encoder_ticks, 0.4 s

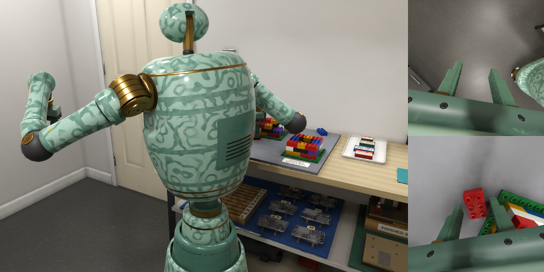R joints -41 25 59 134 109 -137 -12, 139 -497 41, 0 0 -100, 75 -67 0, 45. L joints 51 48 -22 106 111 -141 41, 519 356 167, 26 0 -97, -65 -74 -17, 45. Torso joints 308. Base. Camera -722 719 571, 67 -66 -35, -70 -71 -1
1583,2337,2719,3571,3283,484,1913,45,2624,2592,1797,3250,3308,446,2512,45,308,0,0,2048

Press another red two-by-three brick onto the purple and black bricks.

1593,2328,2710,3566,3266,486,1902,45,2624,2592,1797,3250,3307,446,2511,45,308,0,0,2048
